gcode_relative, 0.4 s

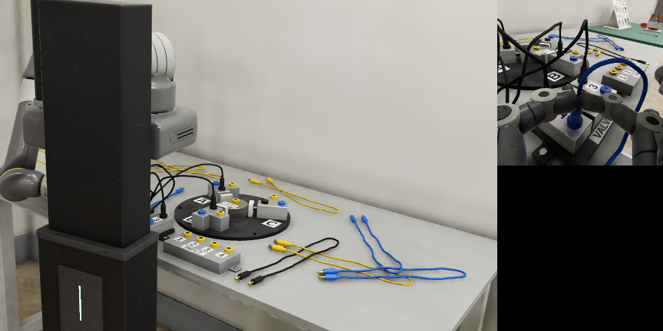R 166 131 86, 38 -92 -10, -92 -39 5, 0, tips 0 -14 159, 30 94 177, 0 8 161, -30 95 176. Base. Camera -1023 -729 636, 88 38 -30, 41 -91 6

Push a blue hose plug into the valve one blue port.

G91 G1 X-0.2 Y0.8 Z1.1
M100 (thumb) 0.0 -6.4 3.5
M100 (index) 0.0 9.9 -4.9
M100 (middle) 0.0 9.4 6.6
M100 (ring) 0.0 9.2 -3.8
